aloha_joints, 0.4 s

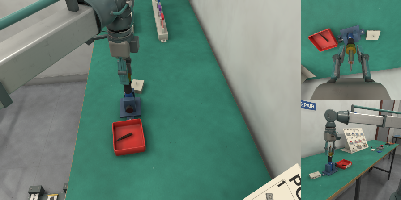R joints 37 91 217 217 0 -91 65, 767 -534 140, 0 0 -100, 98 -21 0, 35. Torso joints 659. Camera 149 -584 604, 73 -2 -68, -7 -100 -5
[0.640, 1.591, 0.217, 0.217, 0.000, -1.589, 1.142, 0.36, 0.659]

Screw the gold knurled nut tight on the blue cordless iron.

[0.641, 1.591, 0.218, 0.217, 0.002, -1.590, 0.117, 0.36, 0.659]
